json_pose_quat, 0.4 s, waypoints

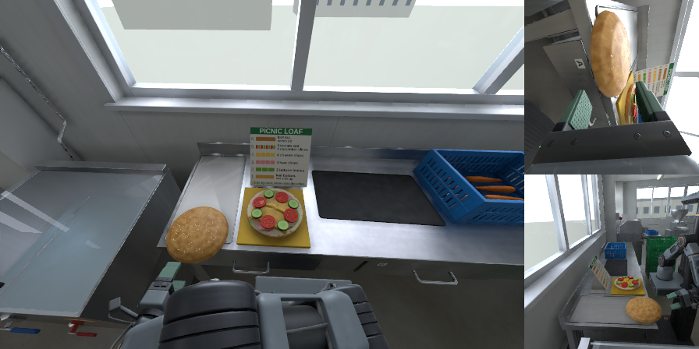R 154 430 69, 93 0 -38, 38 0 93, 70. Base. Camera 20 171 648, 70 3 -72, 4 -100 0
{"arm": {"position": [0.154, 0.430, 0.069], "rotation": [0.393, 0.586, 0.587, 0.397], "gripper": 0.070}, "base": [0.000, 0.000, 0.000]}

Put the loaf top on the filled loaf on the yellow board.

{"arm": {"position": [0.161, 0.430, 0.026], "rotation": [0.445, 0.548, 0.549, 0.448]}}
